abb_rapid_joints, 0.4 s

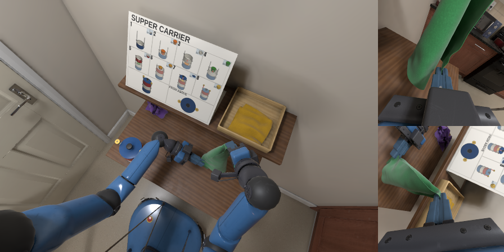R joints -3 17 135 25 -109 60, 531 -99 432, 58 43 -69, 38 60 70, 2. L joints -5 8 80 71 -83 -70, 489 -30 183, 4 -95 -32, -94 -14 31, 2. Torso joints 792. Base. Camera 293 -51 1037, 36 17 -92, 47 -88 2
T_ROB_R: MoveAbsJ [-3.5,17.3,135.4,25.0,-109.4,60.0], vmax, fine, tool0;
T_ROB_R: g_MoveTo 1.8;
T_ROB_L: MoveAbsJ [-4.9,7.8,80.3,71.3,-82.7,-70.5], vmax, fine, tool0;
T_ROB_L: g_MoveTo 1.8;
Set_torso [791.9];
Set_base [0.0,0.0,0.0];

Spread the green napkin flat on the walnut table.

T_ROB_R: MoveAbsJ [-3.8,16.5,136.1,23.1,-109.0,61.7], vmax, fine, tool0;
T_ROB_R: g_MoveTo 2.6;
T_ROB_L: MoveAbsJ [-4.4,8.2,81.2,69.7,-84.3,-71.5], vmax, fine, tool0;
T_ROB_L: g_MoveTo 2.9;
Set_base [0.1,0.0,0.0];
